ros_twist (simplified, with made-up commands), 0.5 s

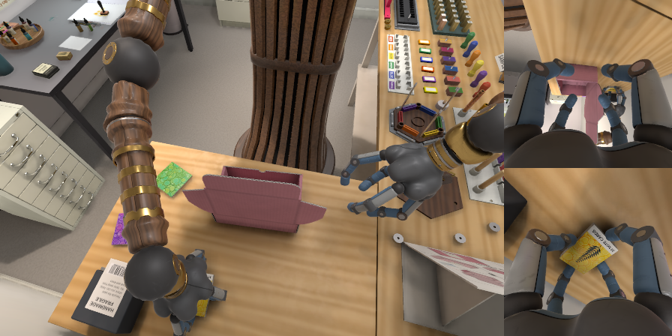R 838 -86 19, 0 0 -100, -12 99 0, 65, tips 0 -42 179, 56 0 179, 0 42 179, -56 0 179. L 540 263 146, 18 -54 -82, 50 77 -40, 75, tips 0 47 179, 48 0 178, 0 -48 179, -47 0 178. Base. Camera 863 107 728, -50 -18 -85, -26 97 -5

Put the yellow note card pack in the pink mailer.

right_twist: {linear: {x: 0.000, y: -0.001, z: 0.030}, angular: {x: 0.00, y: 0.00, z: 0.00}}
right_gripper: {position: 0.050}
right_thumb: {thumb_x: 0.000, thumb_y: 0.000, thumb_z: 0.000}
right_index: {index_x: 0.000, index_y: 0.000, index_z: 0.000}
right_middle: {middle_x: 0.000, middle_y: 0.000, middle_z: 0.000}
right_ring: {ring_x: 0.000, ring_y: 0.000, ring_z: 0.000}
left_twist: {linear: {x: 0.000, y: 0.000, z: 0.000}, angular: {x: 0.00, y: 0.00, z: 0.00}}
left_gripper: {position: 0.075}
left_thumb: {thumb_x: 0.000, thumb_y: 0.000, thumb_z: 0.000}
left_index: {index_x: 0.000, index_y: 0.000, index_z: 0.000}
left_middle: {middle_x: 0.000, middle_y: 0.000, middle_z: 0.000}
left_ring: {ring_x: 0.000, ring_y: 0.000, ring_z: 0.000}
cmd_vel: {linear: {x: 0.000, y: 0.000}, angular: {z: 0.000}}
